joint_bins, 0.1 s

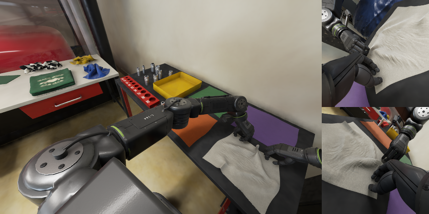R joints 89 53 -108 80 128 -50 -66, 553 -240 13, 0 1 -100, 26 97 0, 14, tips 13 26 104, 18 52 105, 3 53 105, -10 53 102, -23 55 92. L joints 77 -4 -83 36 109 -64 -77, 594 -104 13, 13 -4 -99, 26 97 -1, 14, tips 13 -26 105, 18 -52 105, 3 -52 105, -11 -53 102, -23 -55 92. Torso joints 586. Base. Head 36 44. Camera 120 47 510, 58 43 -69, 59 -81 0

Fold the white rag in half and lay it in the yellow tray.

128 128 128 128 128 128 127 44 128 128 128 128 128 128 128 128 128 128 128 128 128 128 128 128 128 128 127 128 127 127 44 128 128 128 128 128 128 128 128 128 128 128 128 128 128 128 128 128 128 128 128 128
